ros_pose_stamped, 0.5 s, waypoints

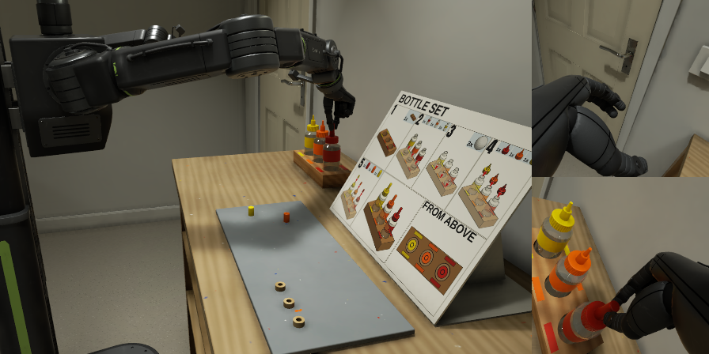R 661 -159 154, 0 0 -100, 91 41 0, 1, tips 13 28 104, 14 46 105, 5 38 53, -8 36 47, -18 35 43. L 521 331 252, 55 -57 -61, -72 -70 0, 57, tips 12 -5 104, 20 -74 105, 5 -74 105, -8 -34 55, -18 -33 50. Base. Camera 3 -1088 406, 42 85 -33, 89 -45 0
right_pose: {position: {x: 0.6608, y: -0.1593, z: 0.1540}, orientation: {x: -0.544, y: -0.839, z: -0.002, w: 0.000}}
right_gripper: {position: 0.0012}
right_thumb: {thumb_x: 0.0132, thumb_y: 0.0282, thumb_z: 0.1041}
right_index: {index_x: 0.0135, index_y: 0.0463, index_z: 0.1054}
right_middle: {middle_x: 0.0053, middle_y: 0.0376, middle_z: 0.0531}
right_ring: {ring_x: -0.0085, ring_y: 0.0361, ring_z: 0.0474}
right_little: {little_x: -0.0182, little_y: 0.0349, little_z: 0.0431}
left_pose: {position: {x: 0.5208, y: 0.3311, z: 0.2518}, orientation: {x: 0.827, y: -0.349, z: 0.406, w: 0.170}}
left_gripper: {position: 0.0568}
left_thumb: {thumb_x: 0.0123, thumb_y: -0.0045, thumb_z: 0.1042}
left_index: {index_x: 0.0196, index_y: -0.0742, index_z: 0.1050}
left_middle: {middle_x: 0.0054, middle_y: -0.0738, middle_z: 0.1052}
left_ring: {ring_x: -0.0081, ring_y: -0.0343, ring_z: 0.0551}
left_little: {little_x: -0.0178, little_y: -0.0326, little_z: 0.0499}
base: {forward: 0.0000, left: 0.0000, turn_left: 0.000}

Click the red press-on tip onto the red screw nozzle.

right_pose: {position: {x: 0.6609, y: -0.1593, z: 0.1551}, orientation: {x: -0.544, y: -0.839, z: -0.002, w: 0.000}}
right_gripper: {position: 0.0000}
right_thumb: {thumb_x: 0.0134, thumb_y: 0.0329, thumb_z: 0.1026}
right_index: {index_x: 0.0141, index_y: 0.0411, index_z: 0.1040}
right_middle: {middle_x: 0.0053, middle_y: 0.0382, middle_z: 0.0537}
right_ring: {ring_x: -0.0087, ring_y: 0.0356, ring_z: 0.0472}
right_little: {little_x: -0.0183, little_y: 0.0349, little_z: 0.0436}
left_pose: {position: {x: 0.5203, y: 0.3311, z: 0.2521}, orientation: {x: 0.827, y: -0.349, z: 0.407, w: 0.170}}
left_thumb: {thumb_x: 0.0123, thumb_y: -0.0046, thumb_z: 0.1042}
left_index: {index_x: 0.0196, index_y: -0.0740, index_z: 0.1050}
left_little: {little_x: -0.0176, little_y: -0.0326, little_z: 0.0500}
base: {forward: 0.0000, left: -0.0001, turn_left: 0.000}
